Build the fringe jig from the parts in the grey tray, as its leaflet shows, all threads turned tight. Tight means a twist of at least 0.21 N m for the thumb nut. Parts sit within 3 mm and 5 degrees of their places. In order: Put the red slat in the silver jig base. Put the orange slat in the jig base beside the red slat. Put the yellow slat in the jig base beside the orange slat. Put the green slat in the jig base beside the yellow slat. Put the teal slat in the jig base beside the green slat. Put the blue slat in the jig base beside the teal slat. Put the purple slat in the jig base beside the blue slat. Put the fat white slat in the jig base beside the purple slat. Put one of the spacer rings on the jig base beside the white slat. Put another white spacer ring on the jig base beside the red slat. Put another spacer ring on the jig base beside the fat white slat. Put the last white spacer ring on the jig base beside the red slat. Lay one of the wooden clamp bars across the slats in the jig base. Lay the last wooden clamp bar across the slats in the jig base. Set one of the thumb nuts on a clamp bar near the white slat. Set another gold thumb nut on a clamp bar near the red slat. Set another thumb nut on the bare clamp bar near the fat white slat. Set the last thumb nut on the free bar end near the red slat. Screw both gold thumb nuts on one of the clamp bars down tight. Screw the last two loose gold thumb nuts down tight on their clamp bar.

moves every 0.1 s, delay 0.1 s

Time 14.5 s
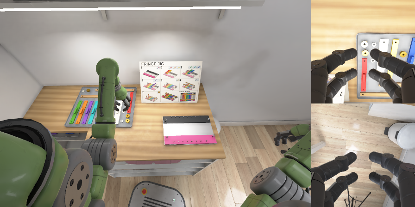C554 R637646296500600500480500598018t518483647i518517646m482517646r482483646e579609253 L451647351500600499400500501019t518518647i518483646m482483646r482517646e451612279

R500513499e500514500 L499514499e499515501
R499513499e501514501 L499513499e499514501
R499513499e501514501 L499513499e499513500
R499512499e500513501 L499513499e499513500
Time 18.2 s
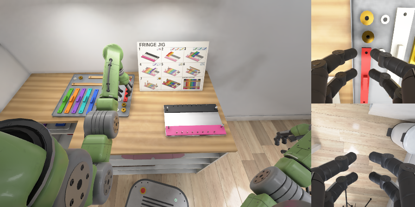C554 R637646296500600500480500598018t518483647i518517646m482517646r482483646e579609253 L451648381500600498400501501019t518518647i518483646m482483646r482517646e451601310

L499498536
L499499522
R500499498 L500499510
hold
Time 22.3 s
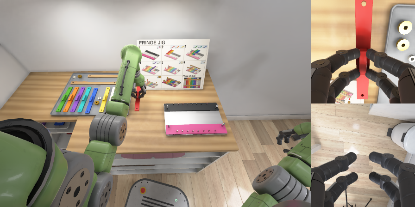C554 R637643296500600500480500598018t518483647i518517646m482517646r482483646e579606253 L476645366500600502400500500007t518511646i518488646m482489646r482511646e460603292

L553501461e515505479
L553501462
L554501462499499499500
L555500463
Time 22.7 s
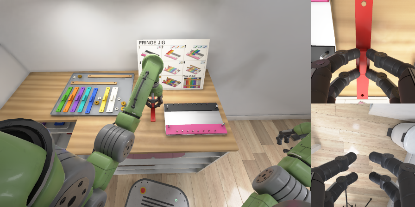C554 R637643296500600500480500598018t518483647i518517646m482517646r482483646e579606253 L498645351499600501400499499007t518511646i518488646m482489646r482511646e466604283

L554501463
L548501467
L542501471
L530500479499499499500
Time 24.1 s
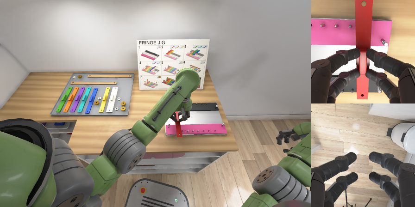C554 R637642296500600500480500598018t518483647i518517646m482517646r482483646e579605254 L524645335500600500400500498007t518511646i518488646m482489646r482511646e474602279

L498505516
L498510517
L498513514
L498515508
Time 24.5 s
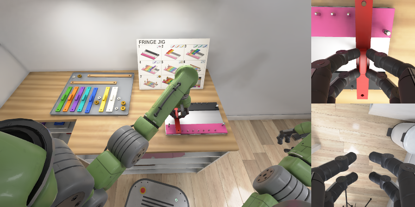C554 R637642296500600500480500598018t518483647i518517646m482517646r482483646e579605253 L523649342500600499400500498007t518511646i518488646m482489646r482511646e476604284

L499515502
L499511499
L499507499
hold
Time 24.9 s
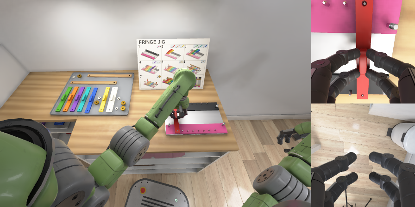C554 R637642296500600500480500598018t518483647i518517646m482517646r482483646e579605253 L524654342500600500400500499007t518511646i518488646m482489646r482511646e476607284

hold
hold
Lt500492496i500512495m500511495r500489495
L499498499t500497499i500504499m500504499r500496499
L499497499t500501500i500499500m500499500r500501500
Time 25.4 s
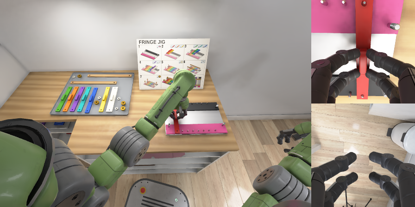C554 R637642296500600500480500598018t518483647i518517646m482517646r482483646e579605253 L523655343500600500400500498007t518511646i518488646m482488646r482512646e476607284

L499496499t500501500i500499500m500499500r500501500
L499494499t500502500i500498500m500498500r500502500
L499490499t500502500i500498500m500498500r500502500
L499484499t500503500i500497500m500497500r500503500
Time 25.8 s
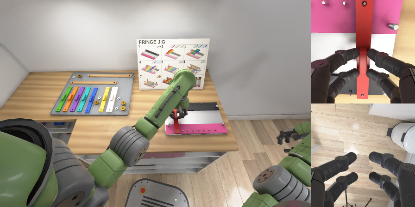C554 R637642296500600500480500598018t518483647i518517646m482517646r482483646e579605253 L524652342500600500400500498012t518514646i518486647m482486646r482514646e476605284

L497479500
L486479502t500502500m500498500r500502500
L472484505i500499500
L454491509500501500500t500501500i500499500m500499500r500501500
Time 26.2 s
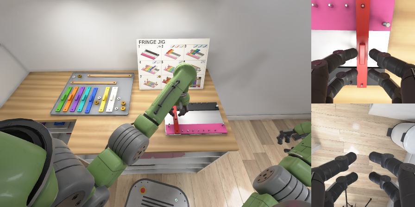C554 R637642296500600500480500598018t518483647i518517646m482517646r482483646e578605253 L520645343500600500400500498017t518516646i518483647m482484646r482516646e473601283

L440496513
L433499514
L432500514
L432500514
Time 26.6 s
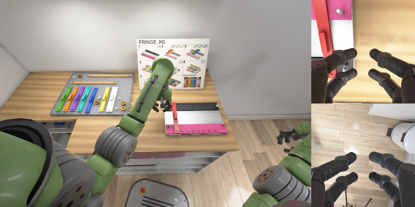C554 R637642296500600500480500598018t518483647i518517646m482517646r482483646e579605253 L496644349501600500400501499018t518517646i518483647m482483646r482517646e463604282

L432500514
L431500514
L432500514
L432500515
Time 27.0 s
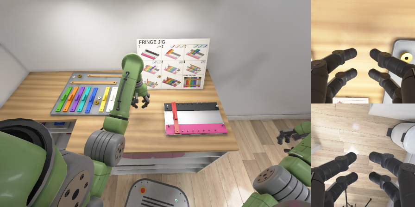C554 R637642296500600500480500598018t518483647i518517646m482517646r482483646e579605253 L468644355501600500400501499018t518517646i518483647m482483646r482517646e455605283

L432499515500501501500
L432500514
L432500514
L432499515501500501500
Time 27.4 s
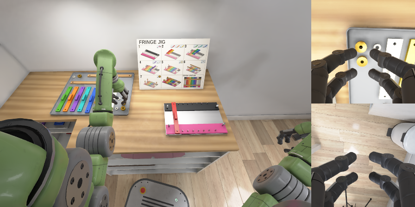C554 R637642296500600500480500598018t518483647i518517646m482517646r482483646e579605253 L437644361501600499400501500018t518517646i518483647m482483646r482517646e446605289

R499499499 L432499515e474491520
L432499514
L432499514
L432500515
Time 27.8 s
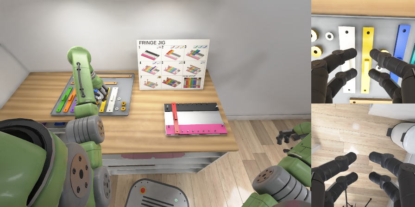C554 R637643296500600500480500598018t518483647i518517646m482517646r482483646e579606253 L409645367501600499400501500018t518517646i518483647m482483646r482517646e435603298

L433500515501501501500
L433502515
L434505514
L440508513
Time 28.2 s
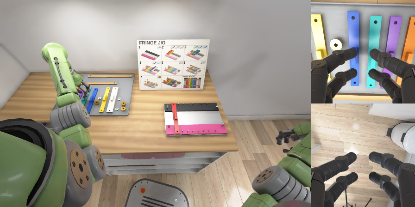C554 R637643296500600500480500598018t518483647i518517646m482517646r482483646e579606253 L385646373501600499400501501018t518517646i518483647m482483646r482517646e419599308

L449510511
L465509508
L479506505
L491502502
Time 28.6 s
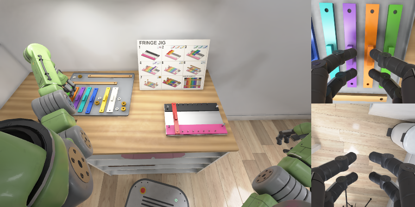C554 R638643296500600500480500598018t518483647i518517646m482517646r482483646e579606253 L366651377501600499400501501019t518517646i518483647m482483646r482517646e410594314

hold
hold
L501499500
hold
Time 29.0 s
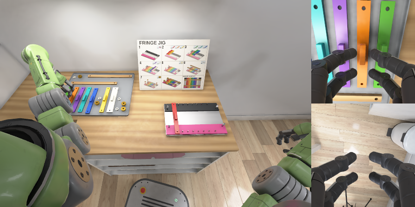C554 R637643296500600500480500598018t518483647i518517646m482517646r482483646e579606253 L365651377500600500400500501019t518517646i518483647m482483646r482517646e409594314

hold
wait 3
L502499499
hold
hold
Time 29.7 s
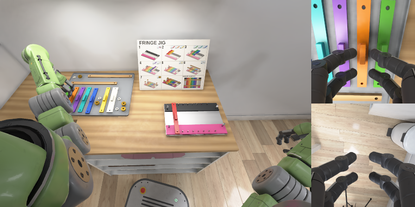C554 R637643296500600500480500598018t518483647i518517646m482517646r482483646e579606253 L366651377500600500400500501019t518517646i518483647m482483646r482517646e409594314

hold
L500502498
L501507498
L501514498
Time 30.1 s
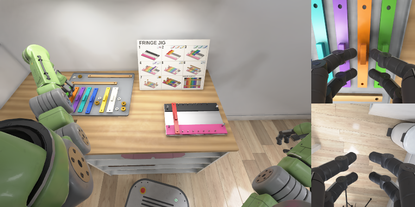C554 R637643296500600500480500598018t518483647i518517646m482517646r482483646e579606253 L366652377500600500400500501019t518517646i518483647m482483646r482517646e409595314

L501518499
L500515499
L500509499
L500503499
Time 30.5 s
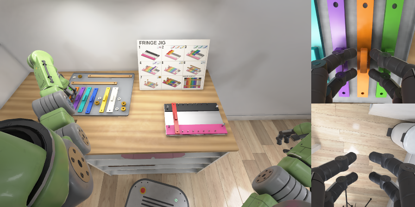C554 R637643296500600500480500598018t518483647i518517646m482517646r482483646e579606253 L366659377500600500400500501019t518517646i518483647m482483646r482517646e410597314

hold
hold
Lt500498500i500503500m500502500r500498500
Lt500495500i500505500m500505500r500496500
Li500505500r500496500
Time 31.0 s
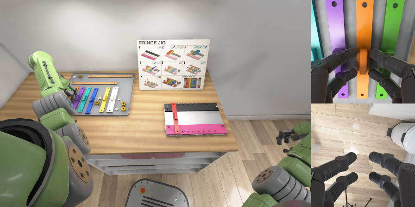C554 R637643296500600500480500598018t518483647i518517646m482517646r482483646e579606253 L366659377500600500400500501015t518515646i518485647m482484646r482516646e410598314

Lt500495500i500505500m500505500r500496500
Lt500495500i500505500m500505500r500496500
Lt500501500i500501500m500501500r500495500
Lt500496498i500507497m500506498r500494498
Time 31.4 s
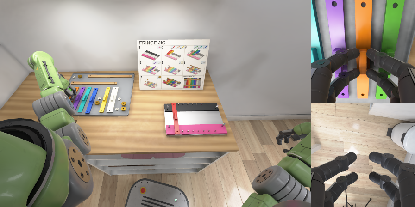C554 R637643296500600500480500598018t518483647i518517646m482517646r482483646e579606253 L365659377500600500400500501009t518512647i518487648m482488647r482513647e409597314

Lt500492496i500513494m500512495r500489495
L501498499t500488495i500518492m500517492r500484492
L501490499
L503481498
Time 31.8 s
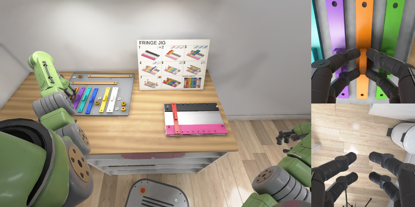C554 R637643296500600500480500598018t518483647i518517646m482517646r482483646e579606253 L366657377500600500400500501007t518511646i518489646m482489646r482512646e410597313

L513468495i500516493
L527461492
L544470488
L558487484e534517482
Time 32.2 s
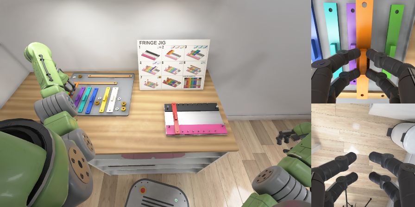C554 R637643296500600500480500598018t518483647i518517646m482517646r482483646e579606253 L376645375499600501400499501007t518511646i518489646m482489646r482512646e416597310

L565498482499499499500
L565499483
L565500483
L565500483
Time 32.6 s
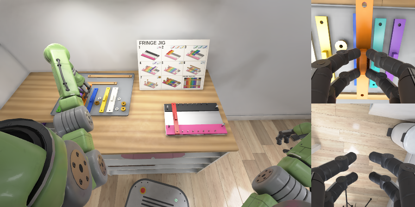C554 R637643296500600500480500598018t518483647i518517646m482517646r482483646e579606253 L405645367499600501400499500007t518511646i518489646m482489646r482512646e431604299

L565500483
L564500483
L565500484499499499500
L565500485e524505482
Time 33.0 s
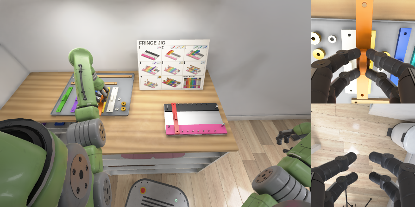C554 R637643296500600500480500598018t518483647i518517646m482517646r482483646e579606253 L431644361499600501400499499007t518511646i518489646m482489646r482512646e444604289

L565500486
L565501486
L566499485
L566500484
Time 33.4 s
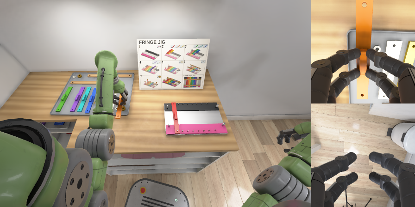C554 R637642296500600500480500598018t518483647i518517646m482517646r482483646e579606253 L455643356499600501400499499007t518511646i518489646m482489646r482512646e452605283

L566500484
L566501483500499499500
L566500482
L566500481
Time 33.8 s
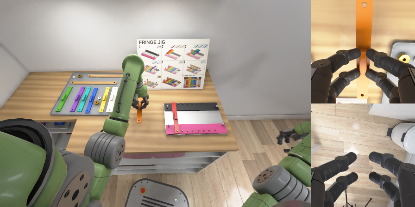C554 R637642296500600500480500598018t518483647i518517646m482517646r482483646e579606253 L485644349499600501400499499007t518511646i518489646m482489646r482512646e460606280

L565500480
L565500480
L564501480
L563502480
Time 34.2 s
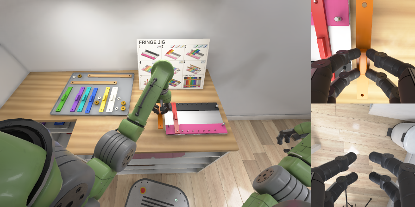C554 R637642296500600500480500598018t518483647i518517646m482517646r482483646e579606253 L512644341499600501400499499007t518511646i518489646m482489646r482512646e469604280

L556503481500499499500
L547503483
L533503487
L520502491
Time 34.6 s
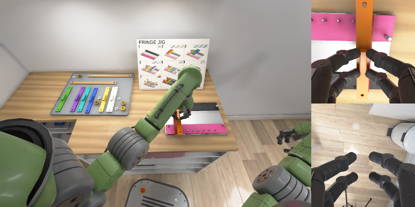C554 R637642296500600500480500598018t518483647i518517646m482517646r482483646e578606253 L528645335499600501400499498007t518511646i518489646m482489646r482512646e477602281

L509501495
hold
L499499500500500499500
hold
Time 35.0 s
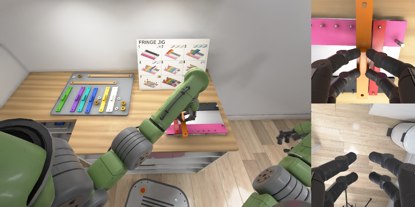C554 R637642296500600500480500598018t518483647i518517646m482517646r482483646e578606253 L531646334500600501400500498007t518511646i518489646m482489646r482512646e478602281

hold
hold
L497500499
hold
hold
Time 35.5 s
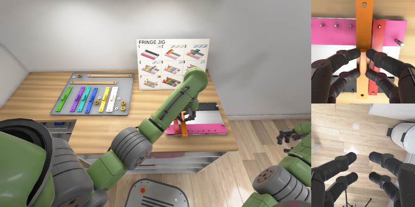C554 R637642296500600500480500598018t518483647i518517646m482517646r482483646e579606253 L531646334500600501400500498007t518511646i518489646m482489646r482512646e478603281

hold
L498499502
L498500505
L498501511499500500500
L498503515
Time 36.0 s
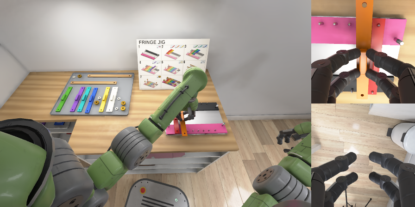C554 R637642296500600500480500598018t518483647i518517646m482517646r482483646e579606253 L530646336500600500400500498007t518511646i518489646m482489646r482512646e479602283

L498506516499501499500
L498511513
L499513508
L499513502
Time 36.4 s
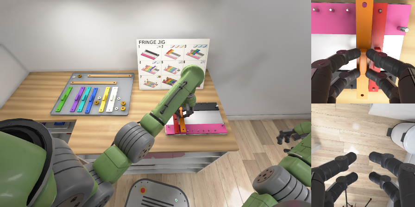C554 R637642296500600500480500598018t518483647i518517646m482517646r482483646e578606253 L530650342500600498400500499007t518511646i518489646m482489646r482512646e480604286

L499510499
L499507499
Le501513501
Le501511501
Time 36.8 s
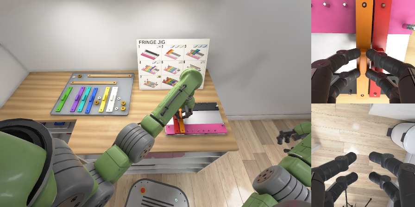C554 R637642296500600500480500598018t518483647i518517646m482517646r482483646e579606253 L530654343500600499400500499007t518511646i518489646m482489646r482512646e480607286

hold
L498499499
Lt500492496i500512495m500512495r500489495
Lt500497499i500504499m500504499r500496499
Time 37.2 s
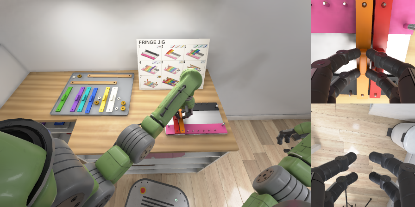C554 R637642296500600500480500598018t518483647i518517646m482517646r482483646e578606253 L530654342501600499400501499007t518511646i518489646m482489646r482512646e480608286

L499498499t500501500i500499500m500499500r500501500
L499497499t500501500i500499500m500499500r500501500
L499496499t500502500i500498500m500498500r500502500
L499494499t500502500i500498500m500498500r500502500
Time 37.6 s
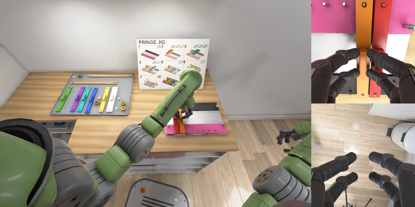C554 R637642296500600500480500598018t518483647i518517646m482517646r482483646e578606253 L530653342501600499400501499011t518513647i518487647m482487647r482514647e480608286

L499490500t500503500i500497500m500497500r500503500
L499484500t500503500i500497500m500497500
L497480500m500497500r500502500
L486482503
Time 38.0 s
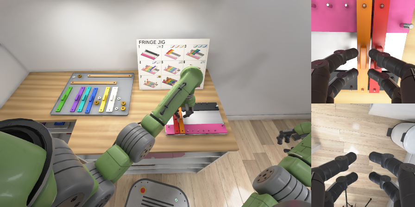C554 R637642296500600500480500598018t518483647i518517646m482517646r482483646e578606253 L530648343501600499400501499017t518516647i518484647m482484647r482516647e480604287

L471487507r500501500
L454493513
L441497517
L435499519
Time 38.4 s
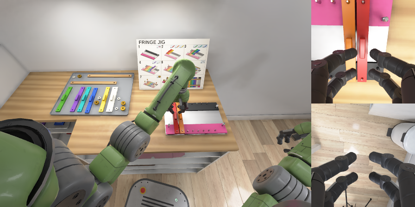C554 R637642296500600500480500598018t518483647i518517646m482517646r482483646e578606253 L516644347501600499400501499018t518517647i518483647m482483647r482517647e472603286

L435500519
L435500519
L435500519501501501500
L435499519
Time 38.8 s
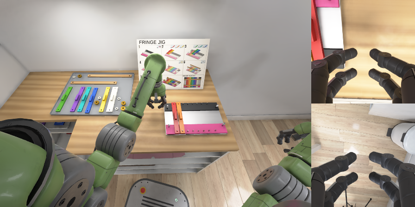C554 R637642296500600500480500598018t518483647i518517646m482517646r482483646e579606253 L487644356501600499400501499018t518517647i518483647m482483647r482517647e462604287

L435500518
L435499519
L434499519
L434500519
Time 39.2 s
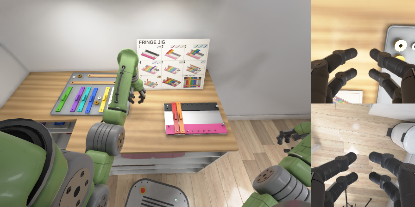C554 R637642296500600500480500598018t518483647i518517646m482517646r482483646e579606253 L460644364501600499400501500018t518517647i518483647m482483647r482517647e454605291

L435500519500501501500e479495517
L436503519e477493519
L437506519501501501500e476496519
L443510517
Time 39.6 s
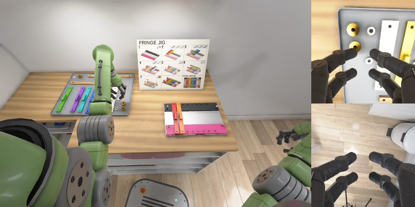C554 R637643296500600500480500598018t518483647i518517646m482517646r482483646e579606253 L437645371501600499400501501018t518517647i518483647m482483647r482517647e444603299

L451511514
L466509510
L479506506
L491503503
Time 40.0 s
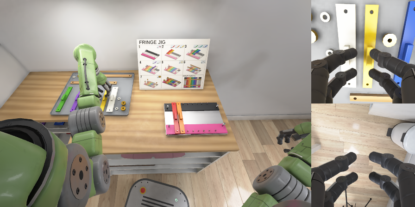C554 R637642296500600500480500598018t518483647i518517646m482517646r482483646e579606253 L419649376501600499400501501018t518517647i518483647m482483647r482517647e438603304

hold
hold
hold
L500499499
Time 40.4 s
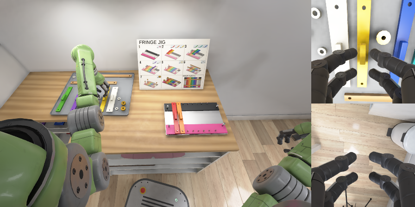C554 R637642296500600500480500598018t518483647i518517646m482517646r482483646e579606253 L417650377500600500400500501018t518517647i518483647m482483647r482517647e437604304

hold
L500499499
L501499499
hold
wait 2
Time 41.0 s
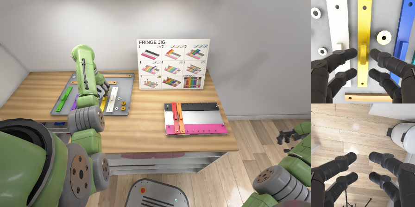C554 R637642296500600500480500598018t518483647i518517646m482517646r482483646e579606253 L418650377500600500400500501018t518517647i518483647m482483647r482517647e437604304

L500503499
L500508499
L500515499
L500518499
L500516499
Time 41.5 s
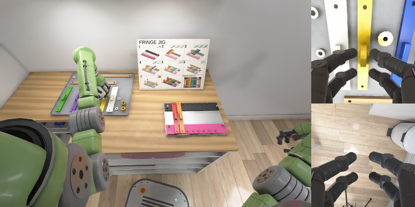C554 R637642296500600500480500598018t518483647i518517646m482517646r482483646e579606253 L418654377500600500400500501018t518517647i518483647m482483647r482517647e438607304

L499510499
hold
L500501499
hold
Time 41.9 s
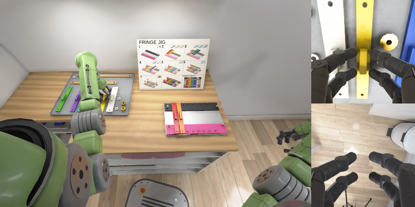C554 R637642296500600500480500598018t518483647i518517646m482517646r482483646e579606253 L418658377500600500400500501018t518517647i518483647m482483647r482517647e438608304

hold
Lt500497500i500504500m500503500r500497500
Lt500495500i500506500m500506500r500495500
Lt500495500r500495500
Lt500495500i500506500m500506500r500495500
Lt500499500i500502500m500506500r500495500
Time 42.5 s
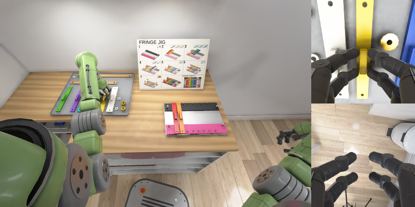C554 R637642296500600500480500598018t518483647i518517646m482517646r482483646e579606253 L418658377500600500400500501009t518513647i518487648m482487647r482513647e438608304

Lt500497498i500506497m500505498r500495498
Lt500492496i500512494m500511495r500489495
Lt500488495i500518492m500516492r500484492
L499498499t500488495i500517492m500516492r500483492
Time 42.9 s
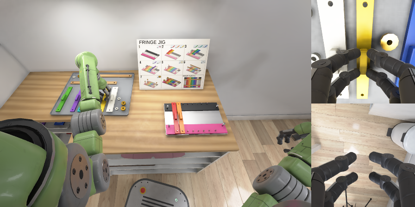C554 R637642296500600500480500598018t518483647i518517646m482517646r482483646e579606253 L418658377500600500400500501007t518512646i518489647m482489647r482512646e438608303

L500491499m500516492
L502481498r500484493
L512468495
L524461490
